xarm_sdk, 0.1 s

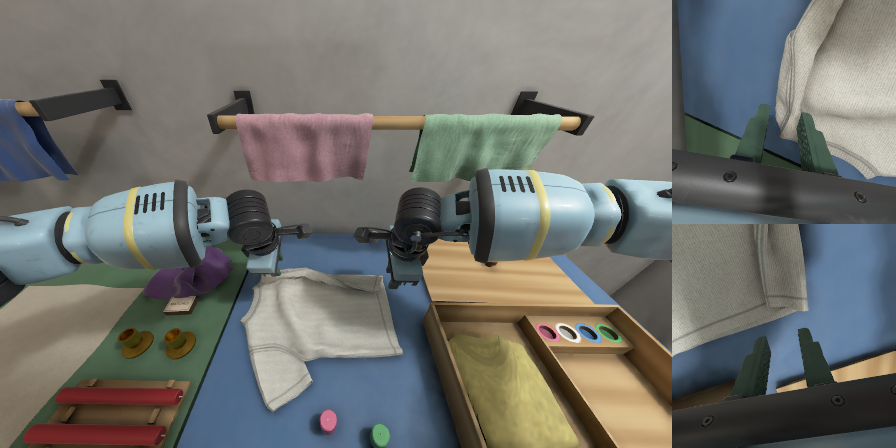R 548 -130 68, 21 0 -98, 98 -2 21, 29. L 587 146 65, 34 0 -94, -94 1 -34, 29. Base. Head 0 38. Camera 214 0 481, 79 0 -61, 0 -100 0
right.set_servo_cartesian([547.9, -129.8, 67.7, 167.8, -0.5, 89.0])
right.set_gripper_position(227)
left.set_servo_cartesian([586.8, 145.5, 65.0, -159.9, -0.1, -90.4])
left.set_gripper_position(223)
base.move(0.0, 0.0, 0.0)
head.move(0.1, 37.9)

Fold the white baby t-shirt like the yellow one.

right.set_servo_cartesian([548.3, -130.1, 67.3, 167.8, -0.5, 89.0])
left.set_servo_cartesian([595.3, 136.4, 54.5, -166.4, 0.2, -90.4])
left.set_gripper_position(246)
head.move(0.0, 38.0)
